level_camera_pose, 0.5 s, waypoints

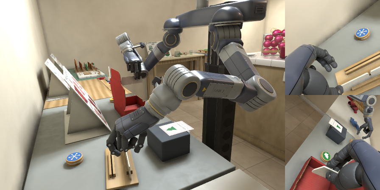R -42 205 971, 5 99 -13, 39 -14 -91, 0, tips 14 40 124, 23 50 126, 4 53 125, -10 43 56, -22 42 51. L -60 295 447, -17 98 11, 96 14 23, 38, tips 15 -20 124, 23 -73 125, 6 -74 125, -10 -40 66, -22 -39 60. Base. Camera 397, -2 30 95, 100 6 0
R490551493505599487539486409000t500500500i500500500m500500500r500500500l500500500 L485574362483598511596514523038t500500500i500500500m500500500r500500500l500500500 B500500500

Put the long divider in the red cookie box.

Rt506533482i494480490m501486491r500499500 L485582363483598510597514522024t500492500i500507500m500507500
